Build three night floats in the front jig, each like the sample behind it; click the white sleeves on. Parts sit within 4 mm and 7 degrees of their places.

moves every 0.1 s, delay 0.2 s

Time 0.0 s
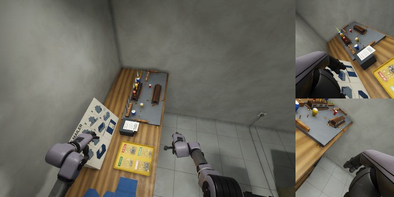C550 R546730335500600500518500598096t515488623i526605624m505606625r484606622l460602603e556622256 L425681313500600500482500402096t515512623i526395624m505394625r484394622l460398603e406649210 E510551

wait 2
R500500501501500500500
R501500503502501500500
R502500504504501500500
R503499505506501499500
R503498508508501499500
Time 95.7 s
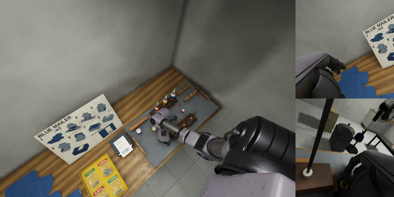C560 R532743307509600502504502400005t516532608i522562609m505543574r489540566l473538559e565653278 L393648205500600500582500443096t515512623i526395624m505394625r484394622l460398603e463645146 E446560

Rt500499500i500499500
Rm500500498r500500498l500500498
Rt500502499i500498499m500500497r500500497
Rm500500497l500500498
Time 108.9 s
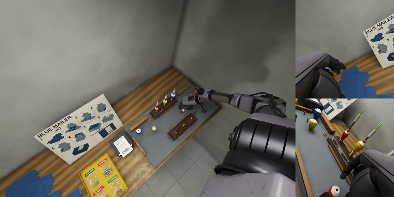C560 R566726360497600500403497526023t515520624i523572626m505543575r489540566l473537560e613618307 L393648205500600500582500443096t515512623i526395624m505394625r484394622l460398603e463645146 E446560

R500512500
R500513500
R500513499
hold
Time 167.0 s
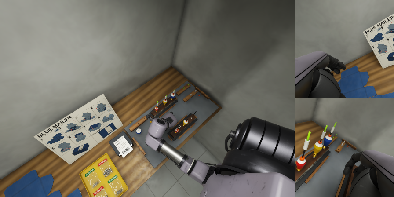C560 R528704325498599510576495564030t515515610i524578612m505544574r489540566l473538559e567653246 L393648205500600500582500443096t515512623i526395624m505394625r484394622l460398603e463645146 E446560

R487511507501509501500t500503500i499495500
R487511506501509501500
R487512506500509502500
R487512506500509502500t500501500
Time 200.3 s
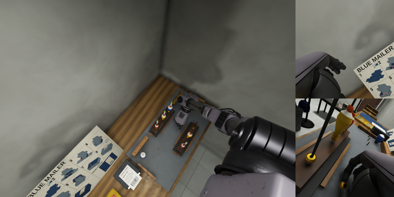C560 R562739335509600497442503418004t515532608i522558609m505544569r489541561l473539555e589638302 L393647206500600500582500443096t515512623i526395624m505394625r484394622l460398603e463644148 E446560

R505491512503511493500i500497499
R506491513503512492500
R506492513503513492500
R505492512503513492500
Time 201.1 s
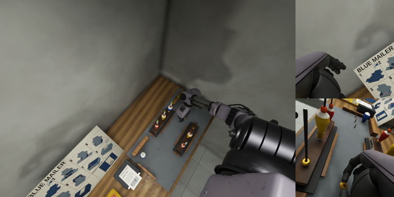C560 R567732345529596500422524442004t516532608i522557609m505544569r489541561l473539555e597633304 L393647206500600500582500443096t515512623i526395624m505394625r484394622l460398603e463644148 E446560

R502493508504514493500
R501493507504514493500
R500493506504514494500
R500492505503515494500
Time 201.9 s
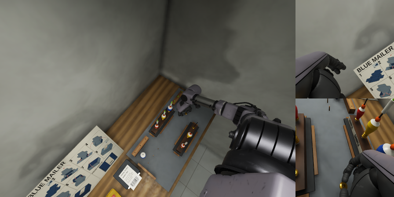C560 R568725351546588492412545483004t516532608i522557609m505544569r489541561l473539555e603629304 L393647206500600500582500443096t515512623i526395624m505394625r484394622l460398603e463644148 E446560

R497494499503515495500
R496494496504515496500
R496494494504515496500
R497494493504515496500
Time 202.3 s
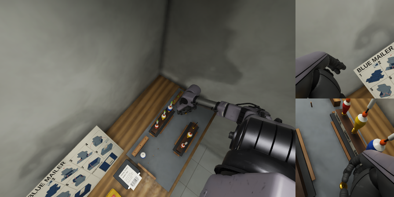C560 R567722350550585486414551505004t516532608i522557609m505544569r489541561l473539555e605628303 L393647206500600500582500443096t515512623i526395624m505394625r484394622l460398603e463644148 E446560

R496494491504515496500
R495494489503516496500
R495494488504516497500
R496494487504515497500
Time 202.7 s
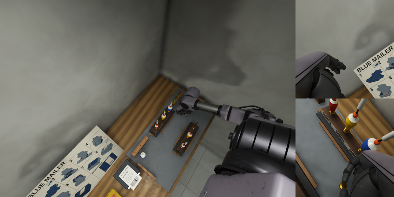C560 R565719346551584479421555528004t516532608i522557609m505544569r489541561l473539555e609627300 L393647206500600500582500443096t515512623i526395624m505394625r484394622l460398603e463644148 E446560

R497494486504515497500
R497494485505516498500
R498494484505516498500
R498493484505515498500
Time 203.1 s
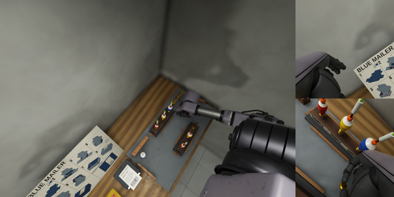C560 R564716340548583472434555551004t516532608i522557609m505544569r489541561l473539555e612627293 L393647206500600500582500443096t515512623i526395624m505394625r484394622l460398603e463644148 E446560

R498493485505515498500
R500493485505515498500
R501492486505515499500
R502492486505515499500
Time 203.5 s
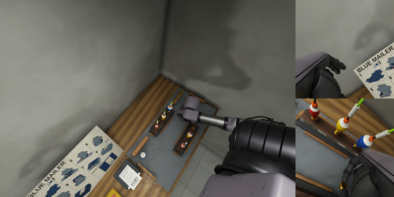C560 R563714333544584469448552567004t516532608i522557609m505544569r489541561l473539555e615627289 L393647206500600500582500443096t515512623i526395624m505394625r484394622l460398603e463644148 E446560

R503492487505515499500
R503493488506515499500
R504492489506515500500
R505492489506516500500
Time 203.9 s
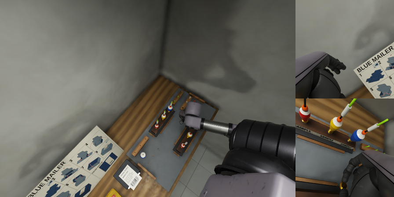C560 R564710327537587466467546583004t516532608i522557609m505544569r489541561l473539555e618626281 L393647206500600500582500443096t515512623i526395624m505394625r484394622l460398603e463644148 E446560

R506492490506515500500
R505492491506515500500
R506492492506515500500
R507493494506515501500
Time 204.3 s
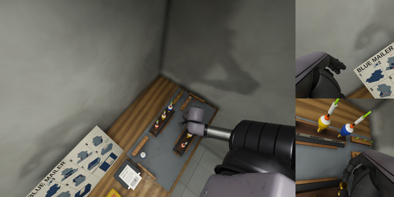C560 R566706323528590467488538592004t516532608i522557609m505544569r489541561l473539555e621625275 L393647206500600500582500443096t515512623i526395624m505394625r484394622l460398603e463644148 E446560

R508493494506515501500
R508493495507514501500
R508494495507514501500
R509494496507515502500
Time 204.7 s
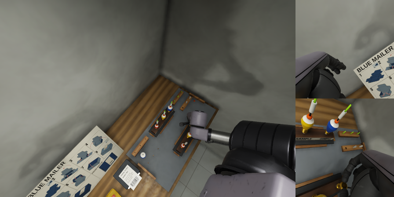C560 R569703320520594471508528596004t516532608i522557609m505544569r489541561l473539555e624622270 L393647206500600500582500443096t515512623i526395624m505394625r484394622l460398603e463644148 E446560

R509494497507515502500
R510495498507514502500
R509496499507514502500
R510496500507514503500
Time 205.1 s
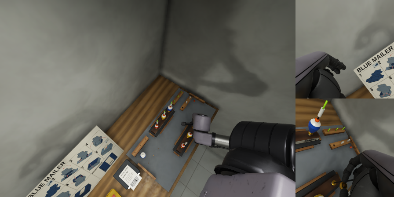C560 R572701319512596476526520594004t516532608i522557609m505544569r489541561l473539555e626620267 L393647206500600500582500443096t515512623i526395624m505394625r484394622l460398603e463644148 E446560

R510497500507514503500
R511497501508514503500
R511498502508514503500
R511500503508514503500
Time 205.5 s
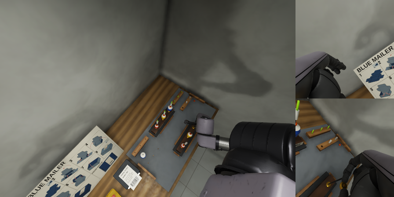C560 R576700320503599485545512589004t516532608i522557609m505544569r489541561l473539555e628617265 L393647206500600500582500443096t515512623i526395624m505394625r484394622l460398603e463644148 E446560

R511501504508514504500
R511502503507513504500
R510502504506510503500
R506502503504506502500
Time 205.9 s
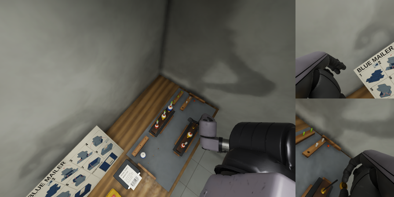C560 R580700321496600497562505578004t516532608i522557609m505544569r489541561l473539555e629615264 L393647206500600500582500443096t515512623i526395624m505394625r484394622l460398603e463644148 E446560

hold
hold
hold
R502502501501502500500
R504505502502504501500
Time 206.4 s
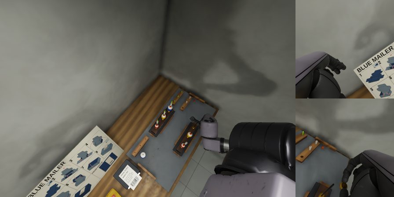C560 R582700323493600502567503574004t516532608i522557609m505544569r489541561l473539555e630614264 L393647206500600500582500443096t515512623i526395624m505394625r484394622l460398603e463644148 E446560

R503504501502503501500
hold
hold
R494501504
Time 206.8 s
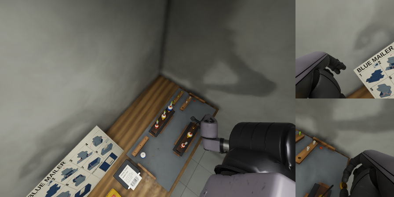C560 R583701323492600504570502571004t516532608i522557609m505544569r489541561l473539555e630615263 L393647206500600500582500443096t515512623i526395624m505394625r484394622l460398603e463644148 E446560

R489502506
R489502506
R493502504
R497503502
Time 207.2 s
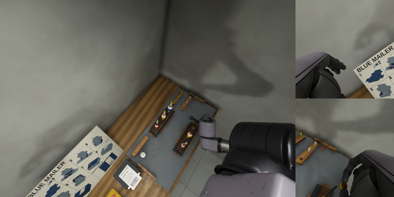C560 R581702325492600505570502571004t516532608i522557609m505544569r489541561l473539555e628618263 L393647206500600500582500443096t515512623i526395624m505394625r484394622l460398603e463644148 E446560

R499504500
R500506500
R501509500501500501500
R502512500503500503500
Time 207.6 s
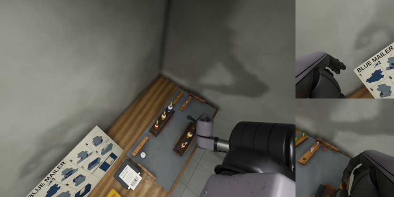C560 R579703326492600504570502571004t516532608i522557609m505544569r489541561l473539555e626620262 L393647206500600500582500443096t515512623i526395624m505394625r484394622l460398603e463644148 E446560

R503514500506500506500
R503516499509500508500
R504517499509500509500
R503517498507500507500
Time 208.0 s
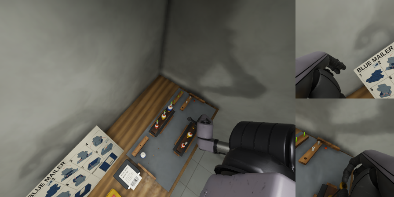C560 R579708326488599509570502571004t516532608i522557609m505544569r489541561l473539555e625622259 L393647206500600500582500443096t515512623i526395624m505394625r484394622l460398603e463644148 E446560

R502518500504500504500
R500525500
R501532500
R500531500
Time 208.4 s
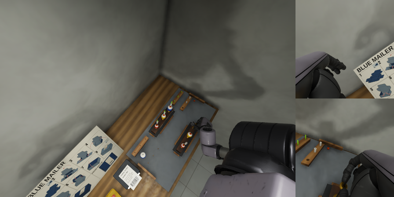C560 R580716326478596519570502571004t516532608i522557609m505544569r489541561l473539555e623623255 L393647206500600500582500443096t515512623i526395624m505394625r484394622l460398603e463644148 E446560

R500524500
R500514500
hold
hold
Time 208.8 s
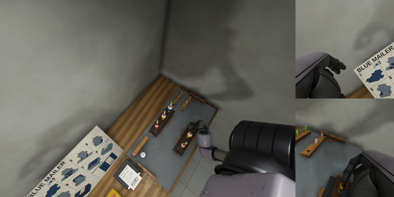C560 R580729326478596519570502571004t516532608i522557609m505544569r489541561l473539555e615631253 L393647206500600500582500443096t515512623i526395624m505394625r484394622l460398603e463644148 E446560

R501500500
Rt500501500i500498499
R500500500i500499500
Rt500499500i500501500
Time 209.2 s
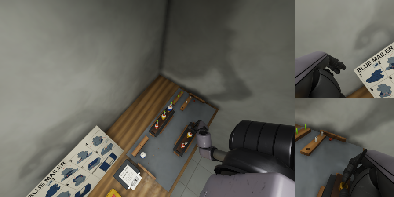C560 R580729326478596519570502571004t516532608i522557609m505544569r489541561l473539555e615631253 L393647206500600500582500443096t515512623i526395624m505394625r484394622l460398603e463644148 E446560

hold
Rt500499500i500501500
Rt500499500i500501500
Rt500497500i500503500
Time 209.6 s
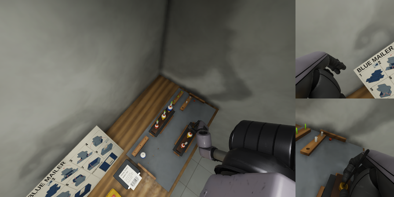C560 R580729326478596519570502571005t515531608i522558610m505544569r489541561l473539555e615631253 L393647206500600500582500443096t515512623i526395624m505394625r484394622l460398603e463644148 E446560

Rt500495500i500504500
Rt500497500i500505500m500500502r500500502l500500502
Rt500499500i500504500m500500503r500499503l500499503
R500498500t500501500m500500504r500499504
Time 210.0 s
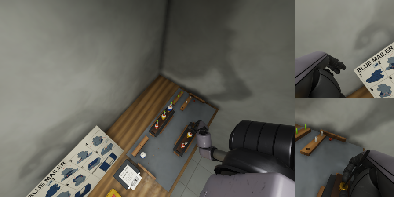C560 R580729326478596519570502571009t515528608i522561610m505544569r489541561l473539555e615631253 L393647206500600500582500443096t515512623i526395624m505394625r484394622l460398603e463644148 E446560

R500489500m500500503l500499502
R500478500
R501467501m500500501r500500501l500500501
R501459500
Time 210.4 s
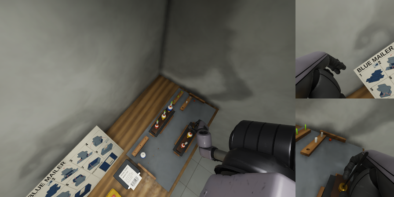C560 R580727326478596519570502571012t515527608i523565610m505543573r489540565l473538558e616630253 L393647206500600500582500443096t515512623i526395624m505394625r484394622l460398603e463644148 E446560

R500456500
R500457500
R500465500
R500474500
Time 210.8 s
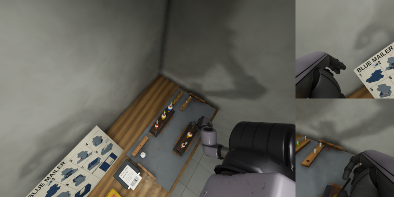C560 R580709326478596519570502571012t515527608i523565610m505543574r489540566l473538559e628617257 L393647206500600500582500443096t515512623i526395624m505394625r484394622l460398603e463644148 E446560

R499487500
hold
hold
hold
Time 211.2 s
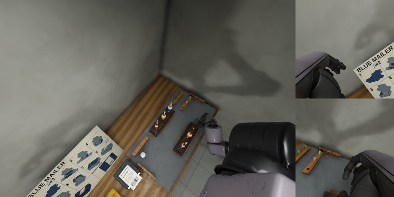C560 R580699326478596519570502571012t515527608i523565610m505543574r489540566l473538559e632611261 L393647206500600500582500443096t515512623i526395624m505394625r484394622l460398603e463644148 E446560

hold
Rt500498504i500504506
Rt499487512i501516514
Rt500473516i503531516
Rt500468511i502531509
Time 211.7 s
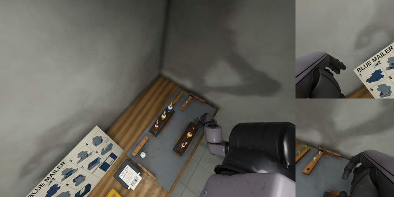C560 R580700326478596519570502571014t515526610i523567613m505543574r489540566l473538559e632612261 L393647206500600500582500443096t515512623i526395624m505394625r484394622l460398603e463644148 E446560

Rt500472503i502523500
Rt500484499
hold
hold
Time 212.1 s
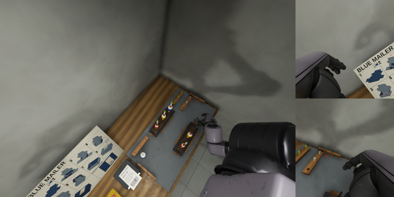C560 R580700326478596519570502571066t515492624i526602625m505543574r489540566l473538559e632612261 L393647206500600500582500443096t515512623i526395624m505394625r484394622l460398603e463644148 E446560

hold
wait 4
R495497500500496500500t500506501i499494501
R489496500500491500500t500510501i499490501
R482497500501487500500t500512501i499488501
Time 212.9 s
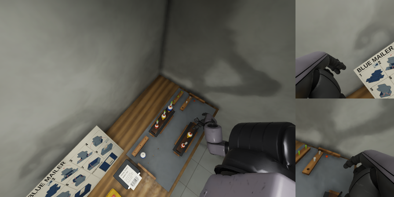C560 R580699326478596519570502572071t515488623i526604624m505543574r489540566l473538559e632612261 L393647206500600500582500443096t515512623i526395624m505394625r484394622l460398603e463644148 E446560

R477499498501484500500t500512500i499489500
R475500497501482499500t500511500i499490500
R475501497500481499500t500511500i499489500
R474503496500481500500i499494500
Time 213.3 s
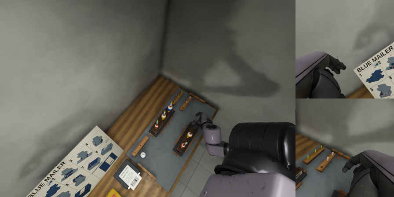C560 R572698325475596515553501585050t515502624i524590625m505543574r489540566l473538559e631613259 L393647206500600500582500443096t515512623i526395624m505394625r484394622l460398603e463644148 E446560

R475503495501481500500t500506500i499494500
R475504494501481500500t500501500i500499500
R476504494500482500500t500503500i500496500m500500499r500500499l500500499
R475504494500482500500t500499500i500499500m500500501r500500501l500500501
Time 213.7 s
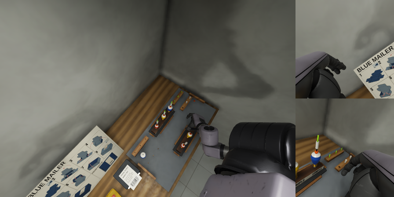C560 R561699323473596508527499596036t515512624i524581625m505543574r489540566l473538559e628616255 L393647206500600500582500443096t515512623i526395624m505394625r484394622l460398603e463644148 E446560

R475504493500481500500t500502500i500498500r500500501l500500501
R475505492500481500500t500503500i500496500m500500499r500500499l500500499
R475505492500481500500t500501500i500499500m500500499r500500499l500500499
R476505492500482499500t500501500i500498500
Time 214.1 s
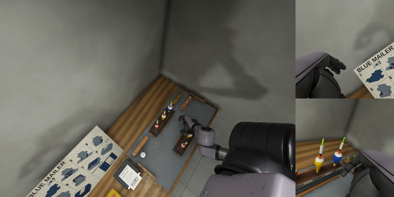C560 R550702319473596501500499600034t515512624i523579625m505543575r489540567l473538560e625621252 L393647206500600500582500443096t515512623i526395624m505394625r484394622l460398603e463644148 E446560

R476505492500482499500i500501500m500500501r500500501l500500501
R476505491500481500500i500501500
R476506490501481500500
R477506490501482499500
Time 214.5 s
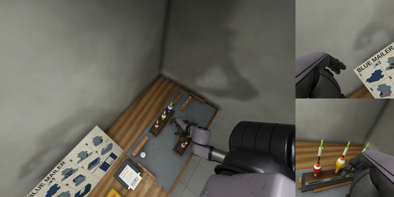C560 R540704315475597494473499596031t515514624i523577625m505543574r489540566l473538559e619626249 L393647206500600500582500443096t515512623i526395624m505394625r484394622l460398603e463644148 E446560

R477506489500482499500
R477505489500481499500
R477506489500481499500
R477506488500481499500
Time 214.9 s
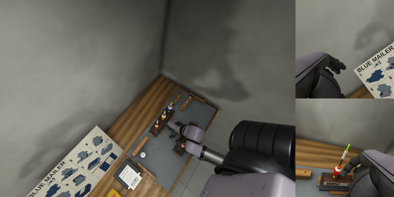C560 R530707311478597488448498585032t515514624i523578625m505543574r489540566l473538560e612632246 L393647206500600500582500443096t515512623i526395624m505394625r484394622l460398603e463644148 E446560

R477506487500481499500
R478506487500481500500
R478506487500481500500
R479506486500481499500
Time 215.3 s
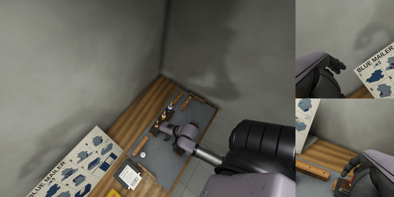C560 R520709305483597483426499567032t515514624i523578625m505543574r489540566l473538560e605637246 L393647206500600500582500443096t515512623i526395624m505394625r484394622l460398603e463644148 E446560

R479506485500481499500
R479506485500481499500
R479506485501481499500
R479506484500481499500
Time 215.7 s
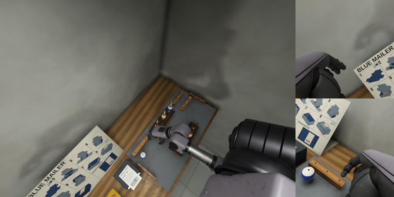C560 R510712297490597480409499541032t515514624i523578625m505543574r489540566l473538560e595643247 L393647206500600500582500443096t515512623i526395624m505394625r484394622l460398603e463644148 E446560

R480507484500482499500
R481507484500482499500
R480507482500481500500
R481507482500482500500
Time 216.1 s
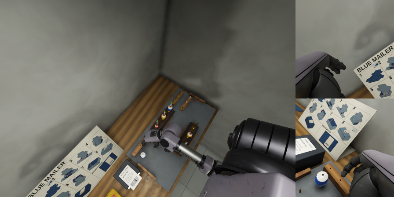C560 R502715291496598479402500518032t515514624i523578625m505543574r489540566l473538560e587647246 L393647206500600500582500443096t515512623i526395624m505394625r484394622l460398603e463644148 E446560

R482508482500482499500
R485510485500485499500
R490510490500489500500
R496507495
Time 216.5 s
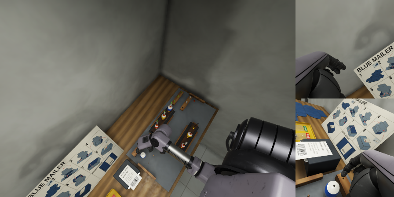C560 R494718283502598479400501491032t515514624i523578625m505543574r489540566l473538560e574650245 L393647206500600500582500443096t515512623i526395624m505394625r484394622l460398603e463644148 E446560

R499502498500499500500
hold
hold
R500504500
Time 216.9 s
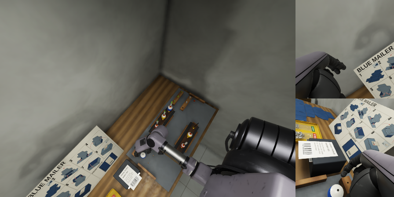C560 R493721281504598480401501484032t515514624i523578625m505543574r489540566l473538560e570651245 L393647206500600500582500443096t515512623i526395624m505394625r484394622l460398603e463644148 E446560

R500509500
R500513500
R500515500
R500516500
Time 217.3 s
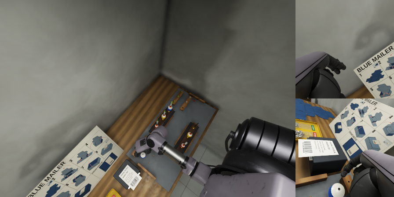C560 R493724281504598480401501484032t515514624i523578625m505543574r489540566l473538560e569651246 L393647206500600500582500443096t515512623i526395624m505394625r484394622l460398603e463644148 E446560

R500515500
R501509500
hold
hold
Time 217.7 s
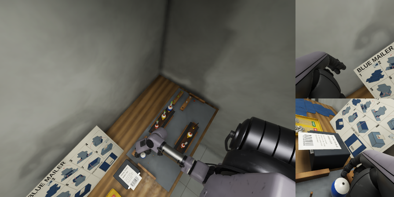C560 R493730281504598479401501484032t515514624i523578625m505543574r489540566l473538560e568651247 L393647206500600500582500443096t515512623i526395624m505394625r484394622l460398603e463644148 E446560

Rt500502500i500499500
Rt500505500i500495500
hold
Rt500504500i500495500
Rt500504500i500496500
